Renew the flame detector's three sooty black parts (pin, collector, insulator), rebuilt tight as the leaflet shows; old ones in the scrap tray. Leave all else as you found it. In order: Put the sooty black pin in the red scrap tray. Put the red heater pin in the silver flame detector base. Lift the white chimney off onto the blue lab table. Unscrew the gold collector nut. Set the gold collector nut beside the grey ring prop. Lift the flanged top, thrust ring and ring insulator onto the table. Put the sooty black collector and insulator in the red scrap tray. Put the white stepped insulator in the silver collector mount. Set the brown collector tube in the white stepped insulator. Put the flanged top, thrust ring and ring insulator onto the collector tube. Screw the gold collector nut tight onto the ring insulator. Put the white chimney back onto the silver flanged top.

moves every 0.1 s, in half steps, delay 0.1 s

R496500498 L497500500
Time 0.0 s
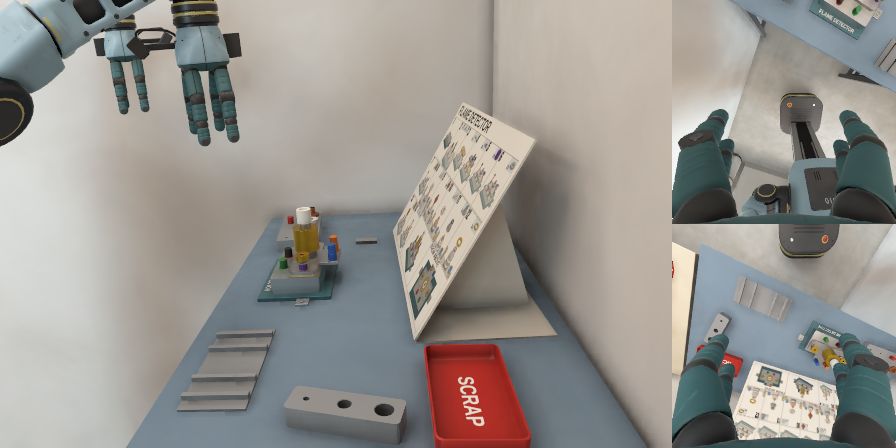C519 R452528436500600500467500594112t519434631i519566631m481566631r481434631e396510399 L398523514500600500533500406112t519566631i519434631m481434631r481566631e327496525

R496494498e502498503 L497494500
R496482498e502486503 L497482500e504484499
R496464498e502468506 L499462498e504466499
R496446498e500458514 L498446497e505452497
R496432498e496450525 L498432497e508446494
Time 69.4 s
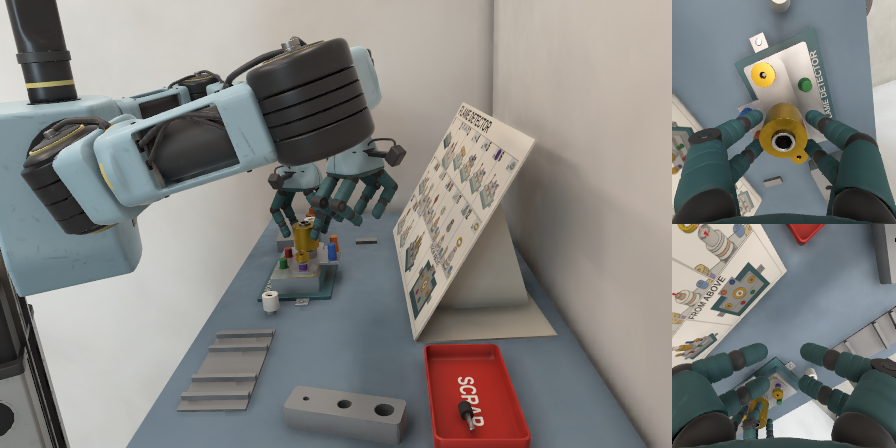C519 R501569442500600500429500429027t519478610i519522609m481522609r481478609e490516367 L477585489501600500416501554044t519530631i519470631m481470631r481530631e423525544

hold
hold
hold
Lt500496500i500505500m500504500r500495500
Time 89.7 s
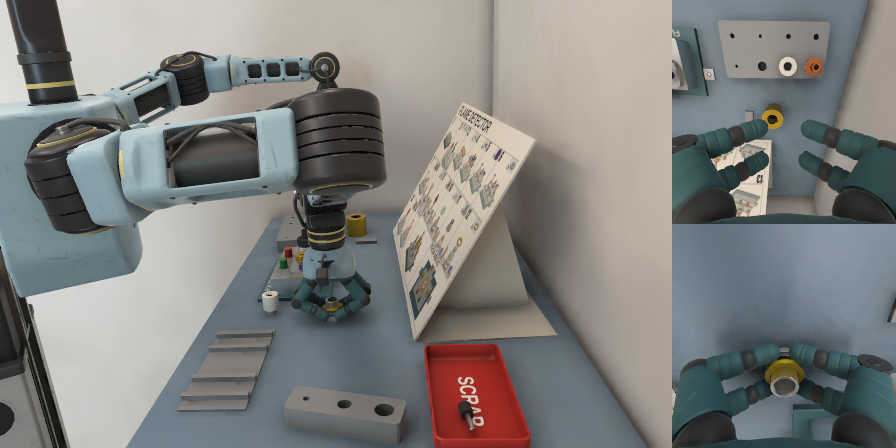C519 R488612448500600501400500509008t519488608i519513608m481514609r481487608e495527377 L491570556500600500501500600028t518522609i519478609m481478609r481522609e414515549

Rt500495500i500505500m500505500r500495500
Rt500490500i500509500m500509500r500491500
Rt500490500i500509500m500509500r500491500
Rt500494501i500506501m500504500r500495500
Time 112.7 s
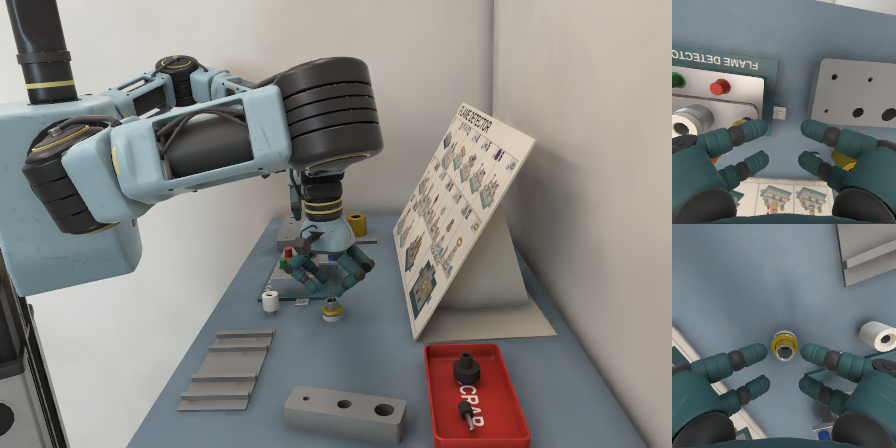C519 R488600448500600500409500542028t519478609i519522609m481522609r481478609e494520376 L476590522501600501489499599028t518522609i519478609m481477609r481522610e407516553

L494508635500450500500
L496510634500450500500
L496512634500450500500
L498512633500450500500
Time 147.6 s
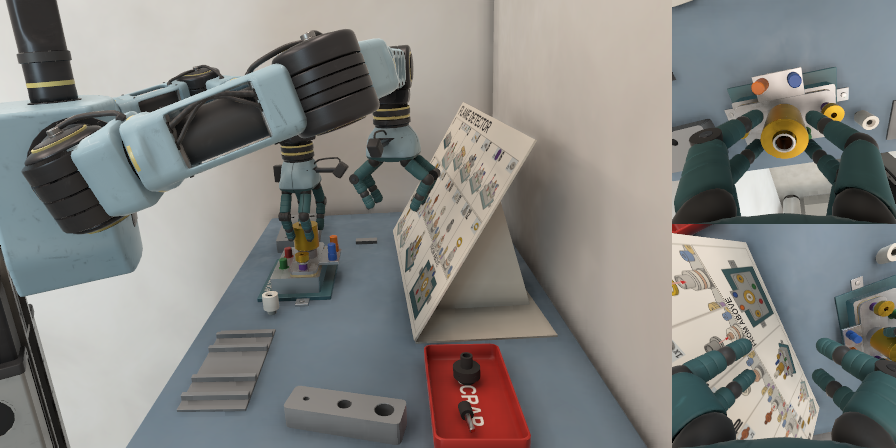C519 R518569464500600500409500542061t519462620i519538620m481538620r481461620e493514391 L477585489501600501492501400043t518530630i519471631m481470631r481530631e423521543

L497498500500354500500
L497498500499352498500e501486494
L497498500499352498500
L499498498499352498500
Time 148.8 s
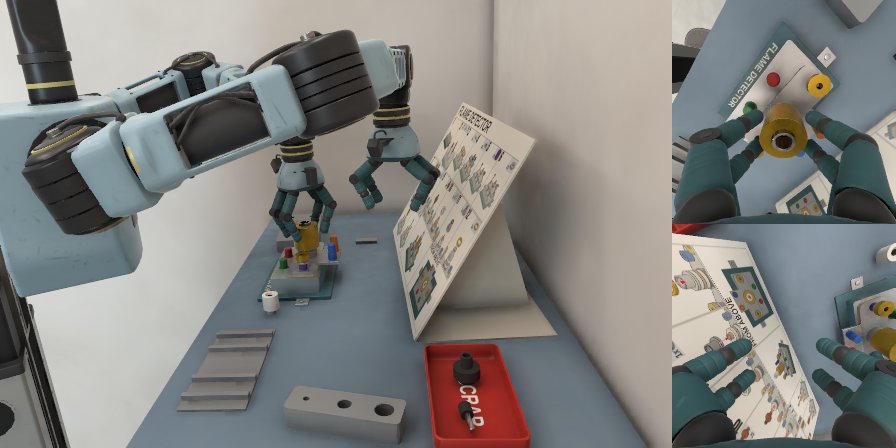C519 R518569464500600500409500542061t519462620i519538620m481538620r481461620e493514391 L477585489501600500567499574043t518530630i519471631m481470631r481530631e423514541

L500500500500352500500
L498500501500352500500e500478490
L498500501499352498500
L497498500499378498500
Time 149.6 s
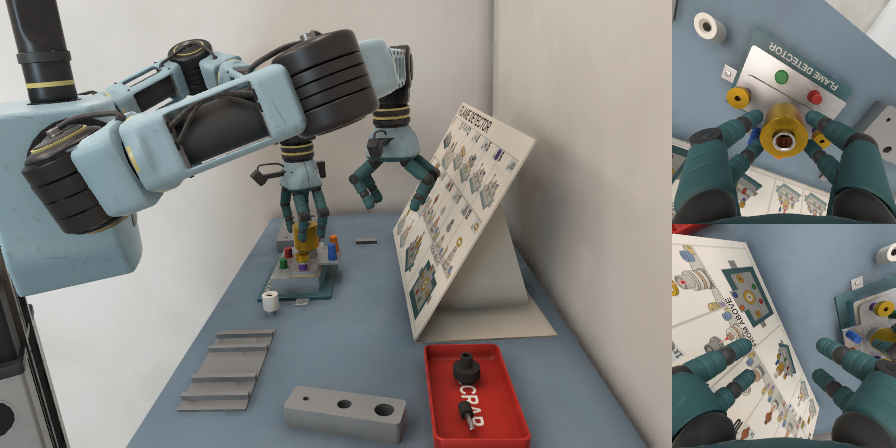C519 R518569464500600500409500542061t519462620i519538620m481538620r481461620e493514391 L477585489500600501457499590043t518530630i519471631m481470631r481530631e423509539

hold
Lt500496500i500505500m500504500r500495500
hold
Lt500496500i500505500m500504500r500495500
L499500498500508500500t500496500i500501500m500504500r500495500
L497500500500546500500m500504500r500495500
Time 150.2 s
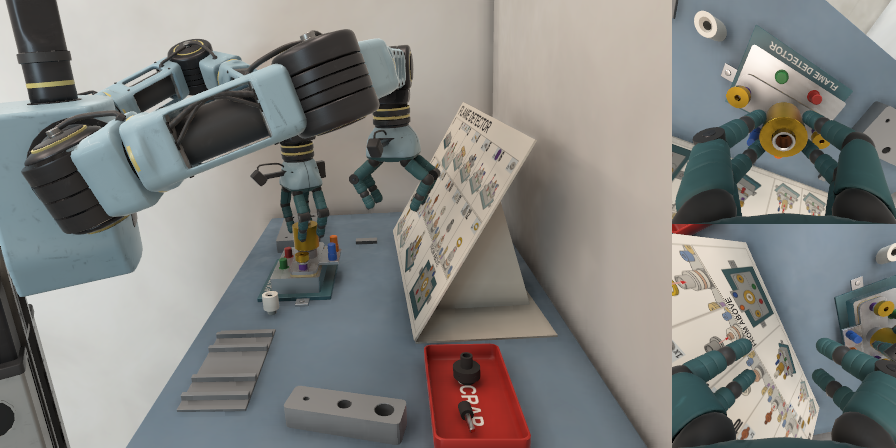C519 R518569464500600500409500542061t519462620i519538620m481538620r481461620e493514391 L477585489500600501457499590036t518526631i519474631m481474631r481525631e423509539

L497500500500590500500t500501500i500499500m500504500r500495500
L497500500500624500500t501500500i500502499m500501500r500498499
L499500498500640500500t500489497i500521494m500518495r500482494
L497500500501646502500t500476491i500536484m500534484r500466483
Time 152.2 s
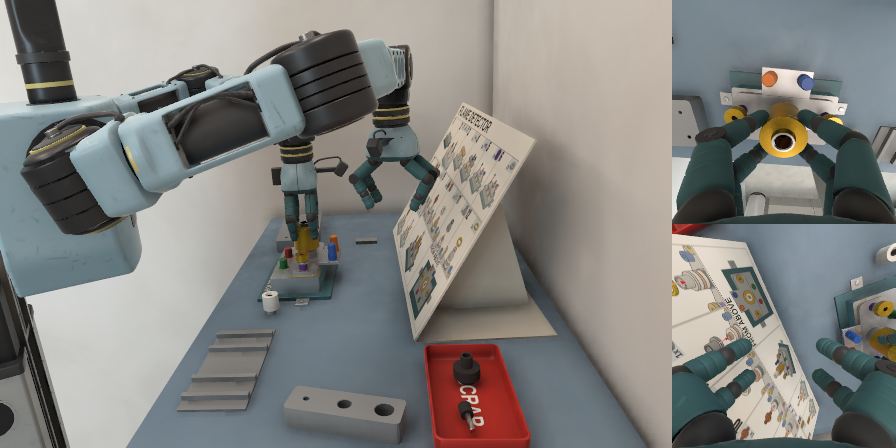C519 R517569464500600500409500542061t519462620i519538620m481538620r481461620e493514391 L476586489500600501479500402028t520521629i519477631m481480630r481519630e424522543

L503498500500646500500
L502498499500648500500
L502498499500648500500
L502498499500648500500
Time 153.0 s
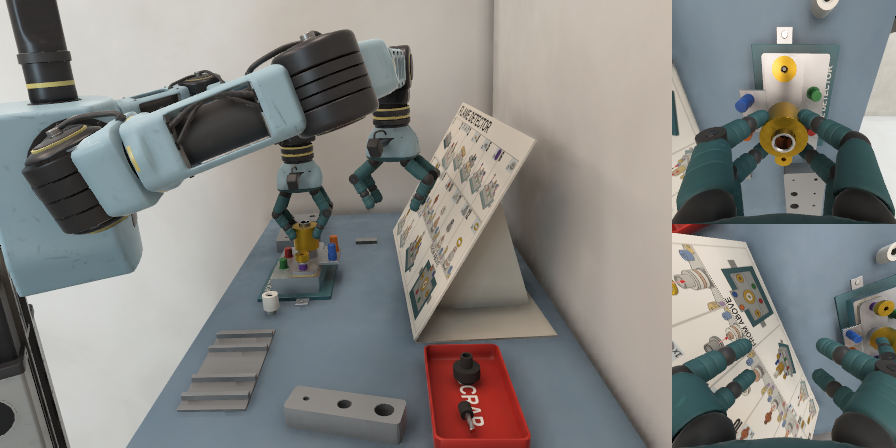C519 R518569464500600500409500542061t519462620i519538620m481538620r481461620e493514391 L477586489500600500404500529028t520521629i519477630m481480630r481519630e423525544

hold
hold
L498496497
hold
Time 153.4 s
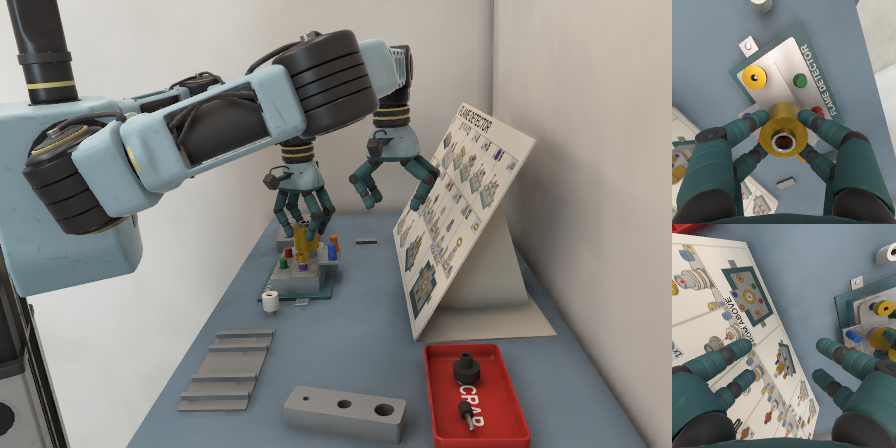C519 R518569464500600500409500542061t519462620i519538620m481538620r481461620e493514391 L477586489500600500419500559028t520521629i519477630m481480630r481519630e424525544

hold
Lt499486495i501524490m501522490r501477490
Lt500501500i500501500m500501500r500501500
Lt500502500i500498500m500498500r500502500
L498498497500492500500t500503500i500496500m500496500r500503500
L496498498500454500500t500503500i500496500m500496500r500503500
L497498500500410500500
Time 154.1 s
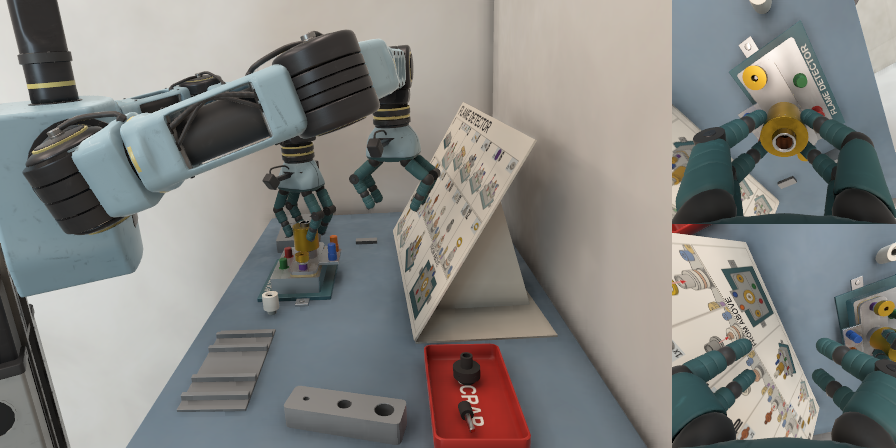C519 R518569464500600500409500542061t519462620i519538620m481538620r481461620e493514391 L477585489500600500418500557036t520525630i519474631m481476631r481524631e424525544

L499498498500376500500i500499500
L500500500500360500500e502490496
L499500498502354499500
L497500500500352497500t500499500
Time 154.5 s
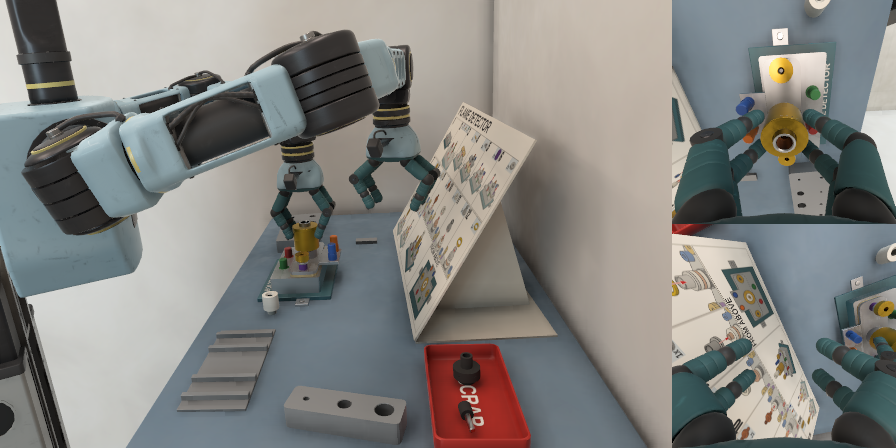C519 R518569464500600500409500542061t519462620i519538620m481538620r481461620e493514391 L477585489500600500400500495039t520527630i519472631m481474631r481526631e424524543

L497498500499352498500
L497498500499354498500r500499499
L497498500499354498500e500488497
L497500500500354500500
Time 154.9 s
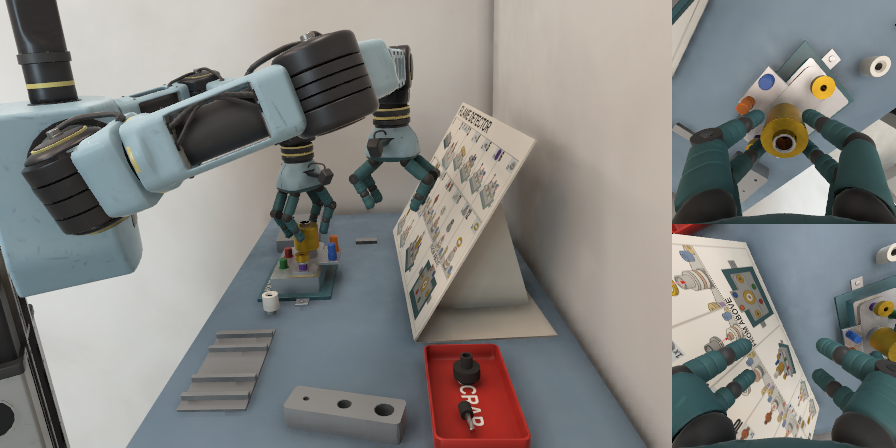C519 R518569464500600500409500542061t519462620i519538620m481538620r481461620e493514391 L477585489500600500436500423038t520526630i519472631m481474631r481526630e423522543

L499500498500352500500
L500500500500352500500
L500498500499352498500
L498498501500354497500e499484496
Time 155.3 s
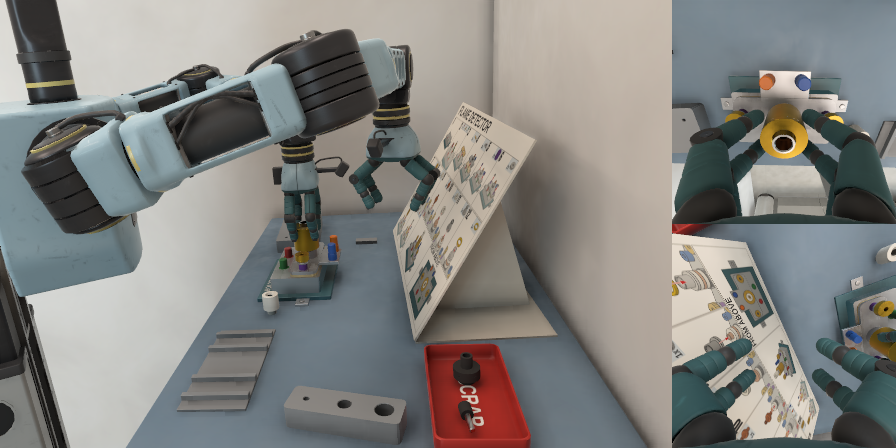C519 R518569464500600500409500542061t519462620i519538620m481538620r481461620e493514391 L477585489500600500514500401038t520526630i519472631m481474631r481525630e424521543

L497498500499354498500
L497500500500354500500r500499500
L497498500500352500500
L497500500500352500500
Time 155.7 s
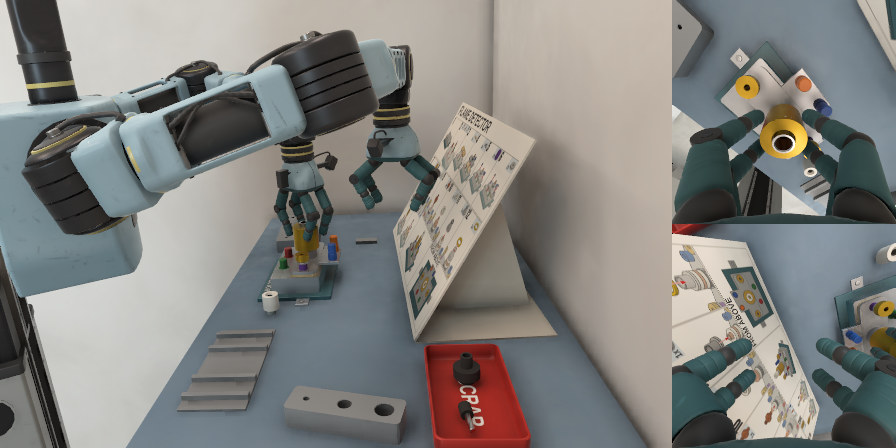C519 R518569464500600500409500542061t519462620i519538620m481538620r481461620e493514391 L477585489500600500582500443038t520526630i519472631m481474631r481525630e423518542

L497498500500352500500
L497498500499354498500e501480492
L497498500500354500500
L497500500500354500500
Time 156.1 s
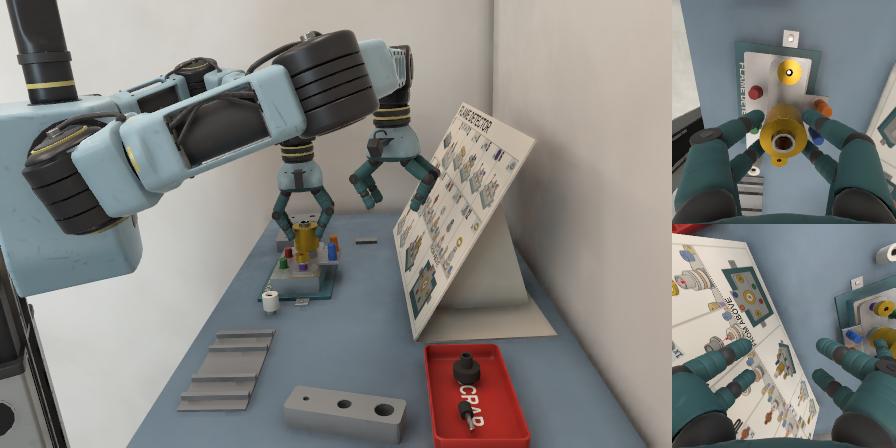C519 R518569464500600500409500542061t519462620i519538620m481538620r481461620e493514391 L477585489500600500598500522038t520526630i519472631m481474631r481525630e423516542

L499500498500352500500
L500500500500352500500
L498498501499352498500
L497498500499352498500t500501500m500499500r500503501
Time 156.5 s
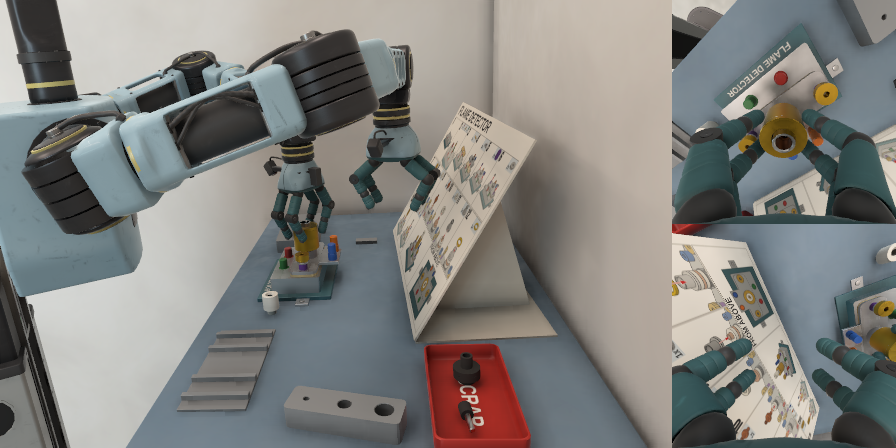C519 R518569464500600500409500542061t519462620i519538620m481538620r481461620e493514391 L477585489500600501550500587038t520526630i519472631m481474631r481525630e423513541

L497498500499354498500t499502501i500499500m500498500r500504501
L497498500500360500500t499503501m500497500e501478487
L499498498500400500500
L497500500500444500500
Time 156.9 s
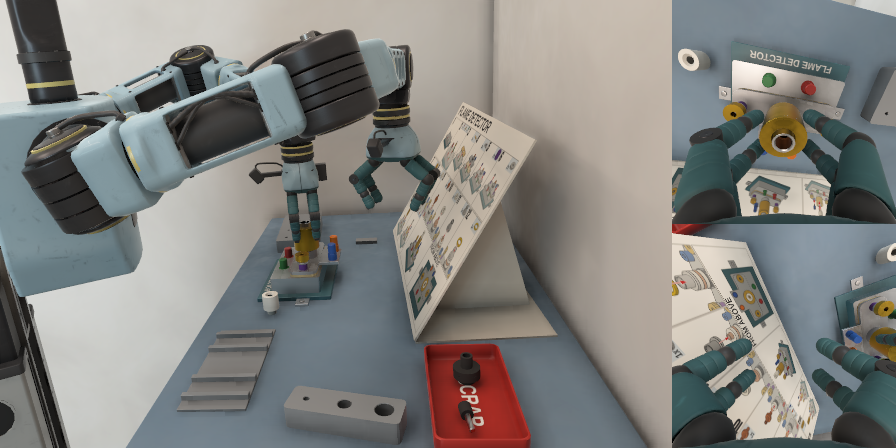C519 R518569464500600500409500542061t519462620i519538620m481538620r481461620e493514391 L477585489500600500472500596041t519528631i519471631m481472631r481528631e423510539

Lr500501500
L497500500500494500500
hold
hold
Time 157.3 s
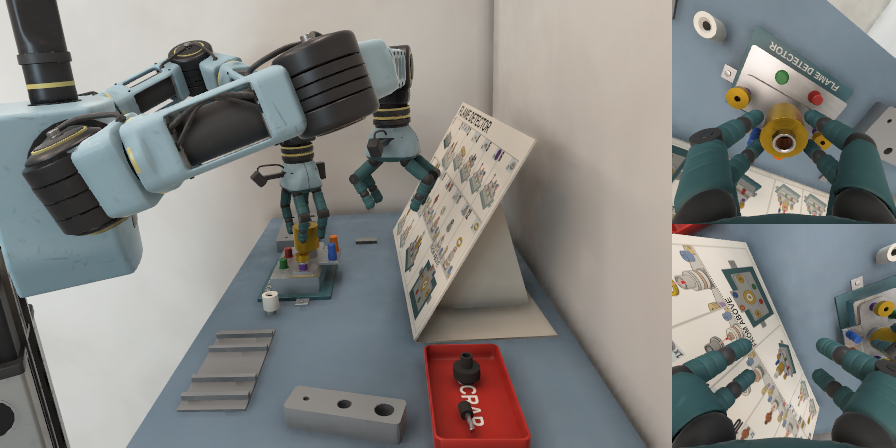C519 R518569464500600500409500542061t519462620i519538620m481538620r481461620e493514391 L477585489500600500457500590041t519529631i519471631m481471631r481529631e423509539

hold
Lt499496500i500504500m500504500r500495500
hold
L497498500500502500500t500496500i500504500m500504500
L497498500500510500500t500496500i500504500m500504500r500495500
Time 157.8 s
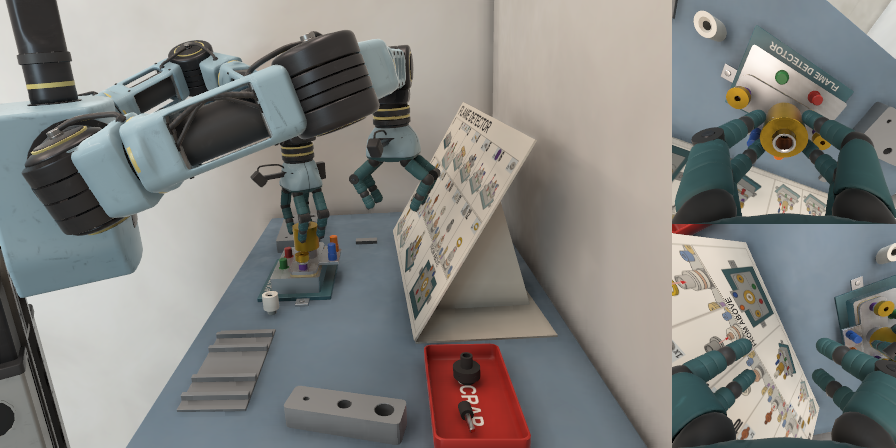C519 R518569464500600500409500542061t519462620i519538620m481538620r481461620e493514391 L477585489500600501457500590035t518526631i519474631m481474631r481525631e423509539

L497498500500546500500t500501500i500504500m500504500r500495500
L499500498500590500500t500500501i500500501m500500501r500499500
L499500498500624500500t500488496i500518494m500517495r500483494
L497500500500640500500t500477491i500532485m500531486r500468485
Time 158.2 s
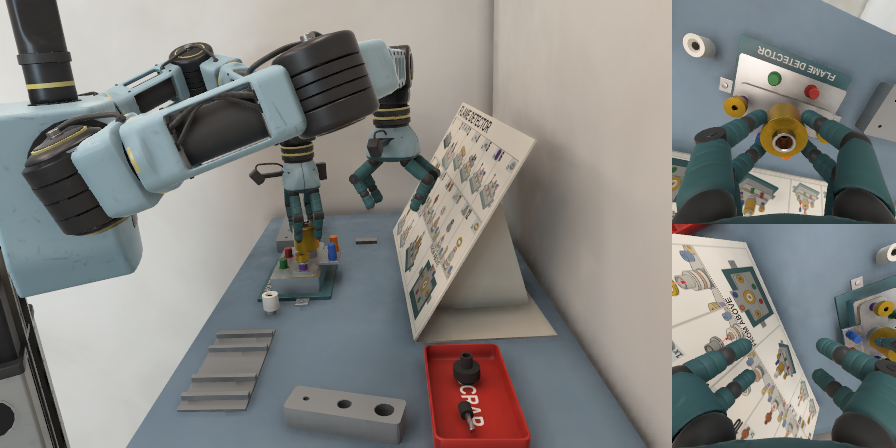C519 R518569464500600500409500542061t519462620i519538620m481538620r481461620e493514391 L477585489500600500495500600032t519524631i519476631m481477631r481523631e423511540

L498500501500644500500t500469485i500544473m500542474r500456473
L497498500500646500500t500471486r500458474
L497498500503648500500t499472487i500542474e504512502
L497498500502648499500t499473487r500460475
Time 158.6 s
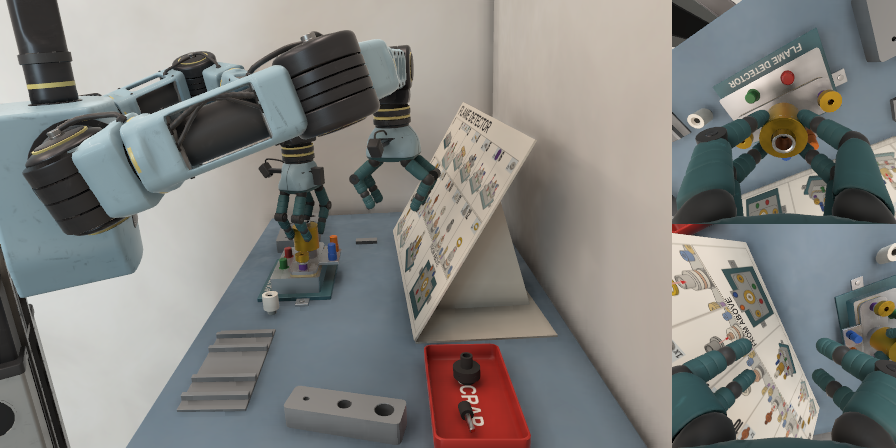C519 R518569464500600500409500542061t519462620i519538620m481538620r481461620e493514391 L477586489500600500569500572027t520521630i519478630m481479630r481520630e423515541

L498498501502648499500
L498498501500646500500
L498498501501646502500
L498498501501646502500
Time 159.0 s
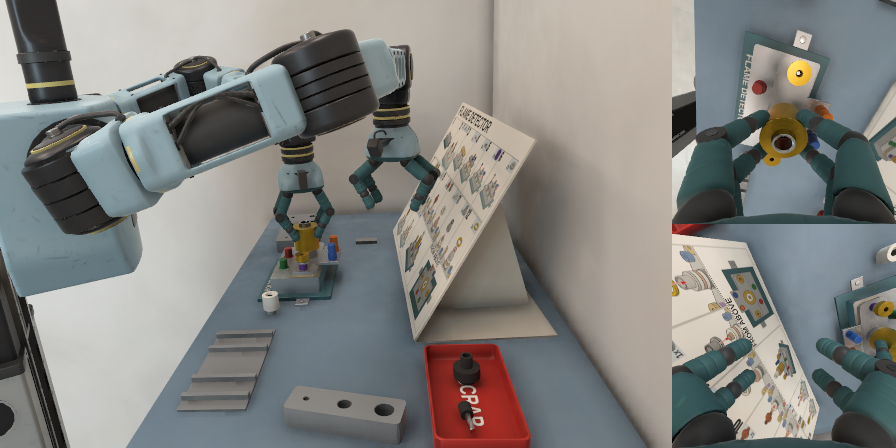C519 R518569463500600500409500542061t519462620i519538620m481538620r481461620e493514391 L477586489500600500600500498027t520520629i519478630m481479630r481520630e423517542

L498498501502648499500
L498496501502648499500e501510502
L498496501500648500500
L500496503500646500500
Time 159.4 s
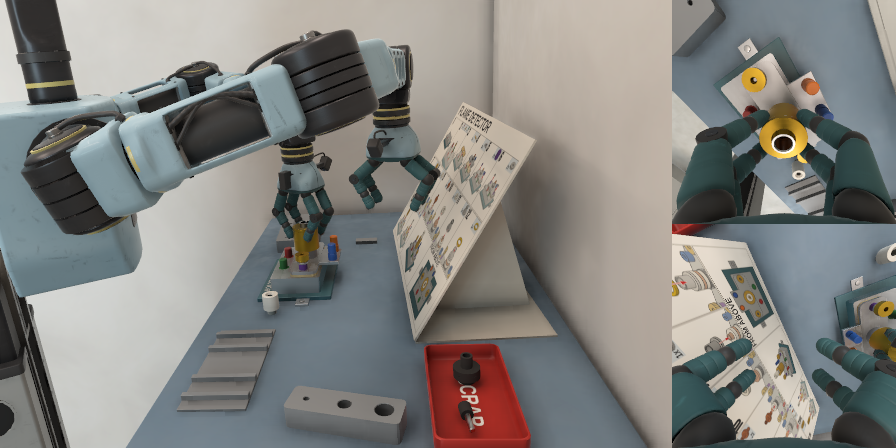C519 R518569464500600500409500542061t519462620i519538620m481538620r481461620e493514391 L476586489500600500566500425026t520520629i519478630m481479630r481520630e423520543

L500496503500646500500
L500496503500646500500
L501496502502648499500e501508502
L501496502502648499500
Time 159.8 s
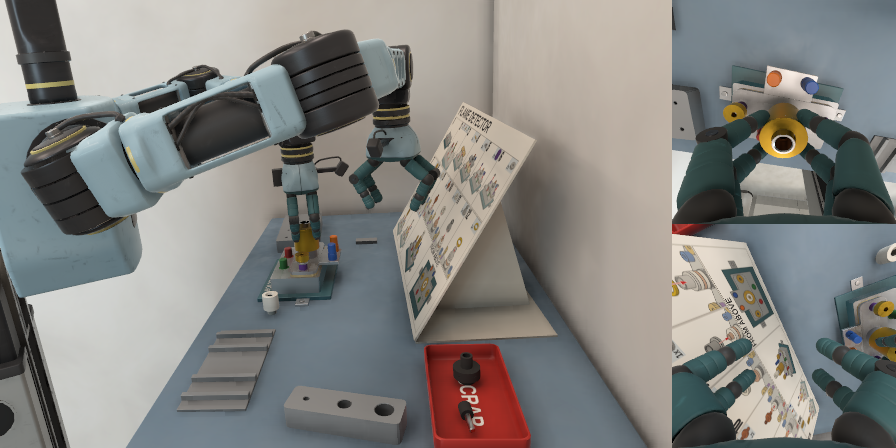C519 R518569464500600500409500542061t519462620i519538620m481538620r481461620e493514391 L476586489500600500490500401026t520520629i519478630m481479630r481520630e424522543

L500496500500648500500
L500496500500646500500
L500496500500646500500
L500496500500648500500e500502500
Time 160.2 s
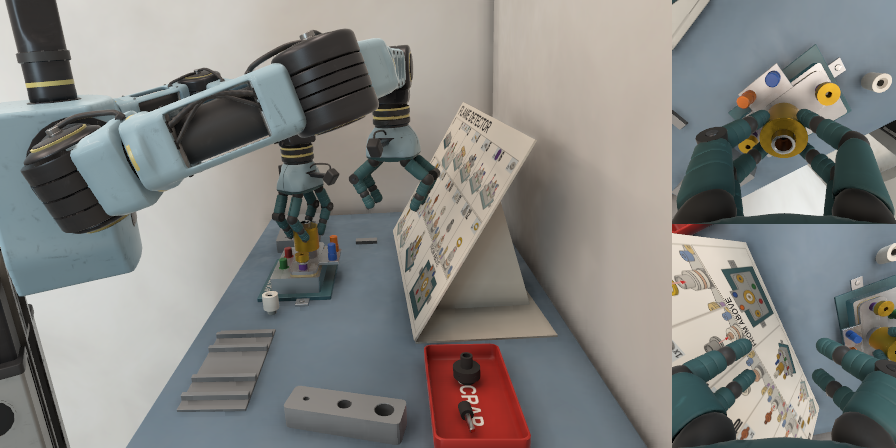C519 R518569464500600500409500542061t519462620i519538620m481538620r481461620e493514391 L476586489500600500420500440026t520520629i519478630m481479630r481520630e424524544

L500496500500648500500
L500496500500648500500t498474488i501542474m501541475r501459474
L500496500500646500500i501542474m501540475r501459474
L500496500500640500500i501542474m501540475r501459474
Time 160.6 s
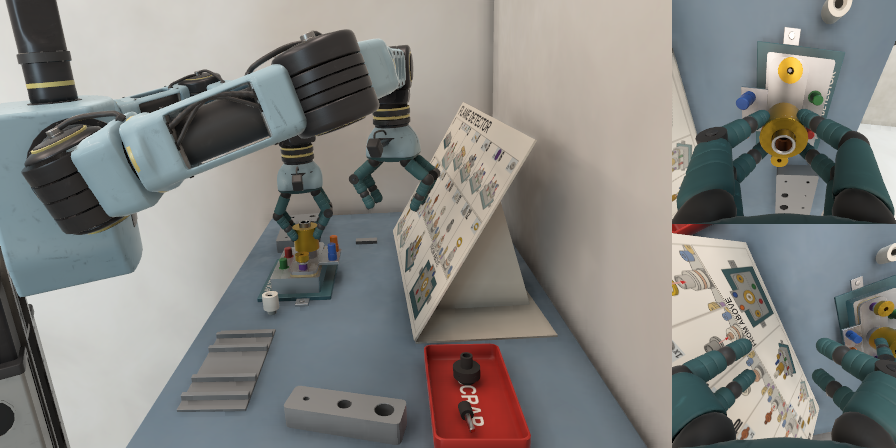C519 R518569464500600500409500542061t519462620i519538620m481538620r481461620e493514391 L477586489500600500402500519026t520520629i519478630m481479630r481520630e424525544

L499496498500602500500i501542474m501540475r501459474
Li501542474m501540475r501459474
Li501542474m502540475r502459474
Lt498476489i502539477m502538478r502462477
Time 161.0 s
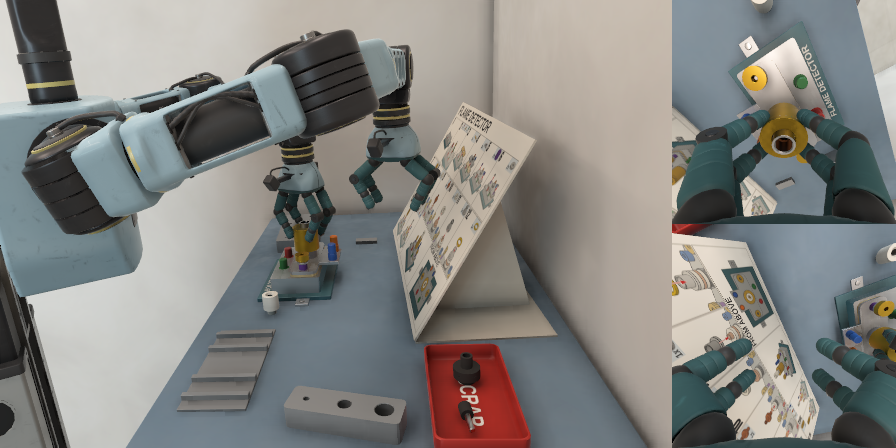C519 R518569464500600500409500542061t519462620i519538620m481538620r481461620e493514391 L477586489500600500419500559026t520520629i519478630m481479630r481520630e424526544

L499496498i502540476m502539477r502461476
Lt498481492i502534482m502533483r502467483
Lt499490497i501519494m501518494r501482494
Lt500499500i500501500m500501500r500499500
Lt500502500i500498500m500498500r500502500
Lt500503500i500496500m500496500r500503500
L497498500500474500500t500503499i500496499m500496499r500503499
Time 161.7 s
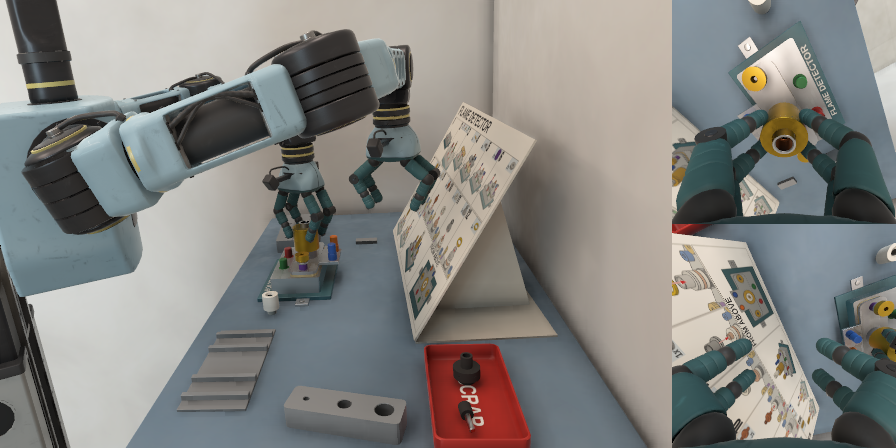C519 R518569464500600500409500542061t519462620i519538620m481538620r481461620e493514391 L477586489500600500420500559033t520524630i519475631m481476631r481524631e424526544

L497498500500432500500t500502500
L497500500500390500500i500499500e500488497
L497500500502366499500m500499500r500502500
L499500498500358497500t499502501i500499501m500499501r500503501
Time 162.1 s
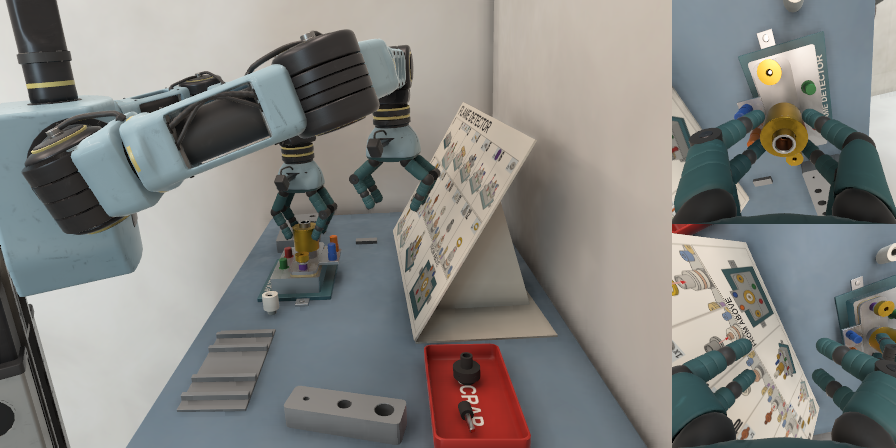C519 R518569464500600500409500542061t519462620i519538620m481538620r481461620e493514391 L477586489500600500401500515038t520526630i519472630m481473630r481526630e424524544

L497498500500354497500m500498501
L497498500499354498500t499502501
L498498501499352498500t499502500i500499500r500502500
L498498501499352498500
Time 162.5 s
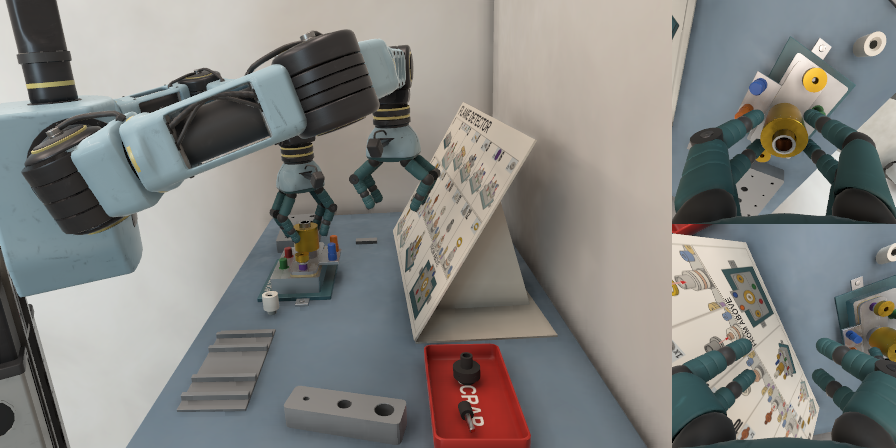C519 R518569464500600500409500542061t519462620i519538620m481538620r481461620e493514391 L477586489500600501422501438041t519528631i519471631m481471631r481529631e424523543

L497500500499352498500m500499500e500488497
L497500500499354498500
L499500498500354500500
L499498498500354500500
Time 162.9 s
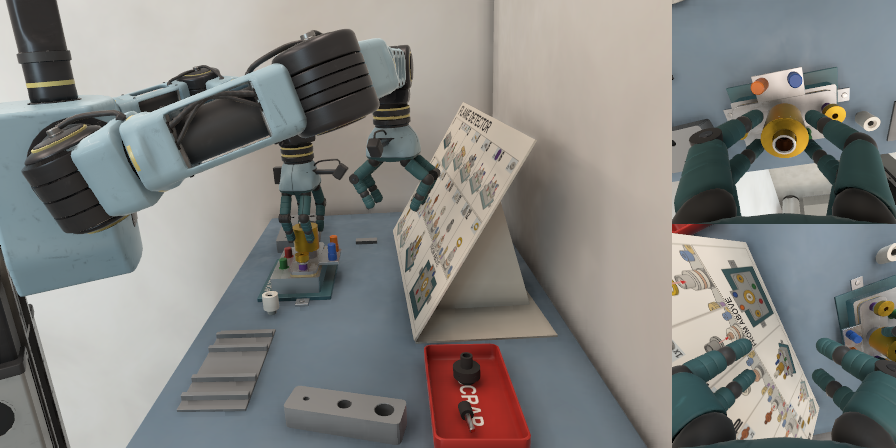C519 R518569464500600500409500542061t519462620i519538620m481538620r481461620e493514391 L477586489500600500493500400043t519529631i519471631m481471631r481530631e423521543

L499498498500352500500
L497498500499352498500e499484496
L497498500499352498500
L497498500499354498500
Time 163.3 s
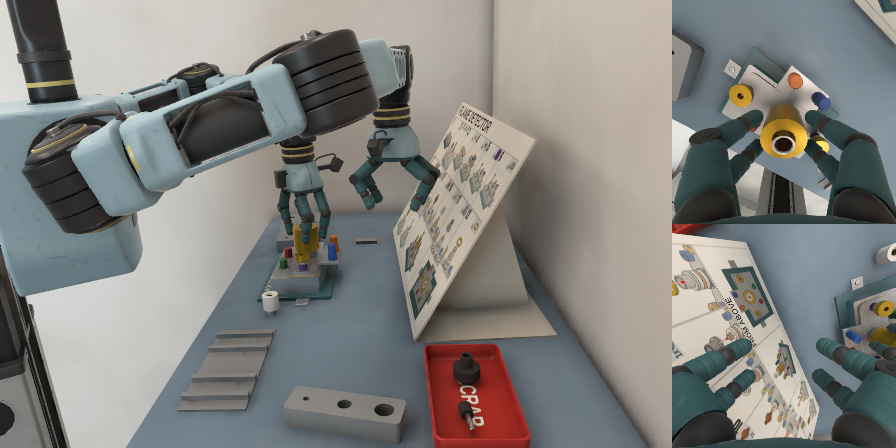C519 R518569464500600500409500542061t519462620i519538620m481538620r481461620e493514391 L477586489500600500569500427043t519529631i519471631m481471631r481530631e423519543

L497498500500354500500
L497500500500354500500
L499500498500352500500
L497500500500352500500
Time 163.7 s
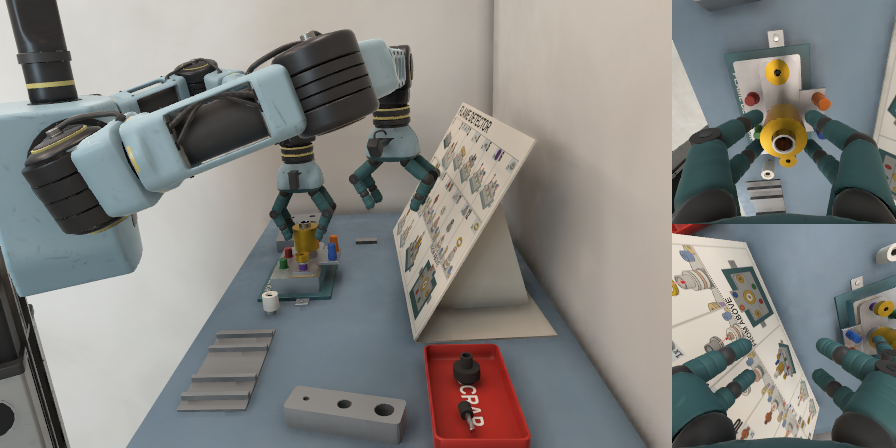C519 R518569464500600500409500542061t519462620i519538620m481538620r481461620e493514391 L477586489500600500600500501043t519529631i519471631m481471631r481530631e423517542

L497498500500352500500e501482492
L497498500500354500500
L499498498500354500500
L500498500500354500500
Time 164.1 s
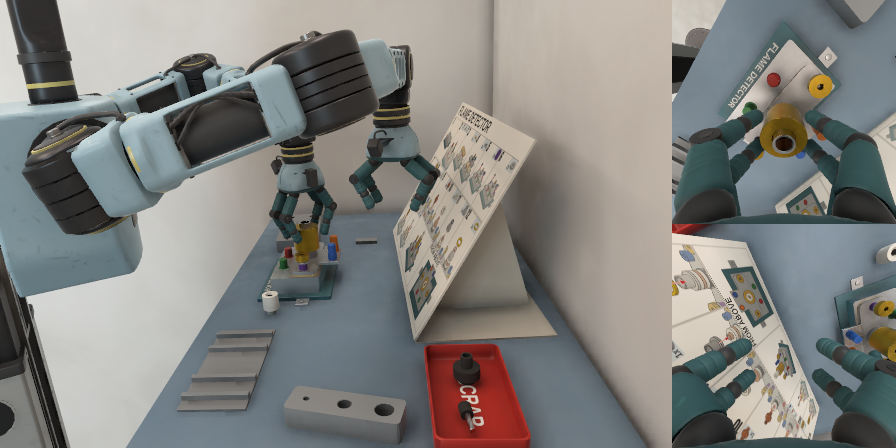C519 R518569464500600500409500542061t519462620i519538620m481538620r481461620e493514391 L477586489500600500567500574043t519529631i519471631m481471631r481530631e423514541

L498500501499352498500
L498500501499352498500
L497500500499352498500
L497498500500378500500e502480489
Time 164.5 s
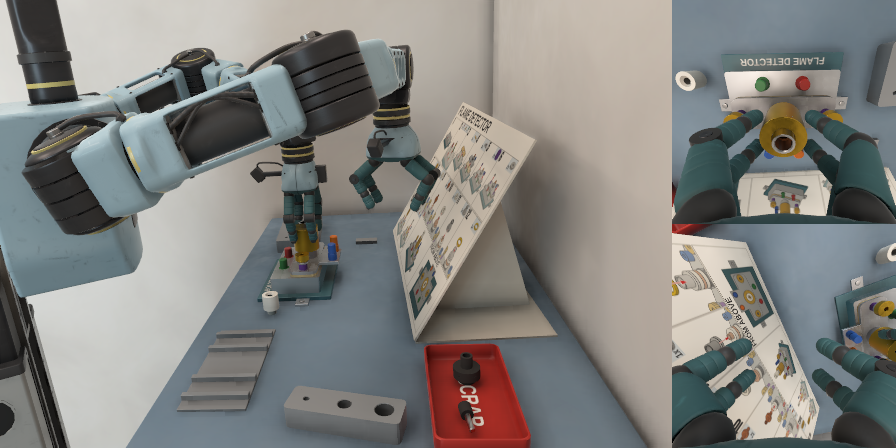C519 R518569464500600500409500542061t519462620i519538620m481538620r481461620e493514391 L477586489500600500490500600043t519529631i519471631m481471631r481530631e423512540

L499498498500422500500
hold
hold
hold
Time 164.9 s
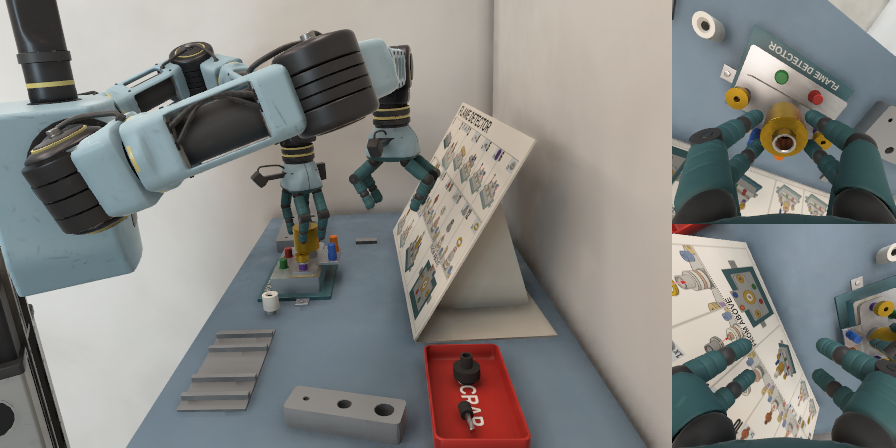C519 R518569464500600500409500542061t519462620i519538620m481538620r481461620e493514391 L477586489500600500458500591043t519529631i519471631m481471631r481530631e423510539

hold
Lt500496500i500505500m500504500r500495500
hold
Lt500496500i500505500m500505500
L497498500500508500500t500496500i500505500m500504500r500495500
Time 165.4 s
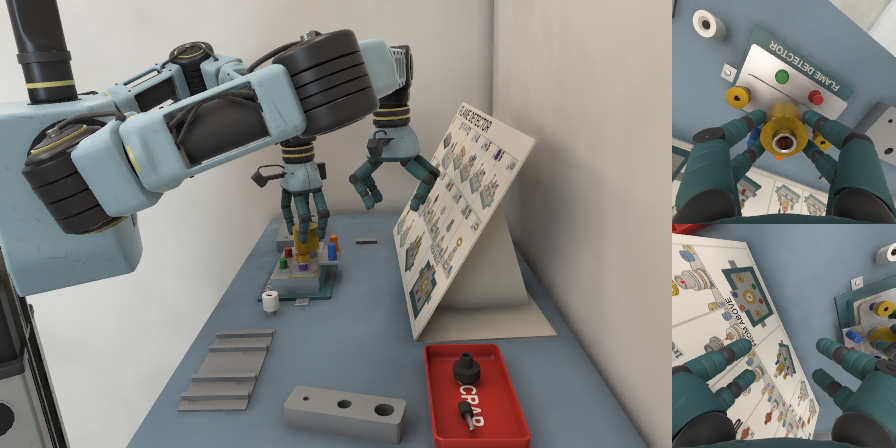C519 R518569464500600500409500542061t519462620i519538620m481538620r481461620e493514391 L477586489500600500458500591036t519526631i519474631m481474631r481526631e423510539

L497500500500542500500t500501500i500499500m500504500r500495500
L497500500500580500500i500499500m500504500r500495500
L497500500500610500500t500495499i500509498m500507498r500493498
L497500500500624500500t500483495i500526491m500522492r500477491
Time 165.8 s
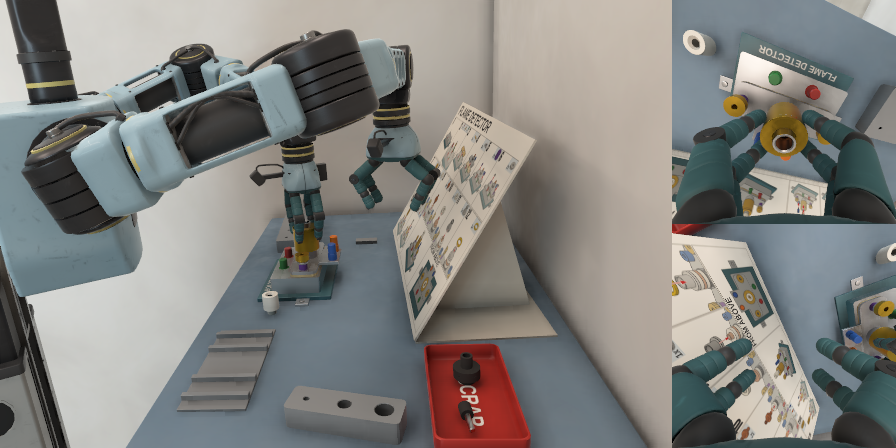C519 R518569464500600500409500542061t519462620i519538620m481538620r481461620e493514391 L477586489500600500491500600035t519526631i519474631m481477631r481522631e423512540

L494500499503630500500t500473489i500540480m500536481r500463480
L496498501502632499500t500470486i500545473m500542474r500458474
L496498501502632499500
L496498501500632500500t499472487
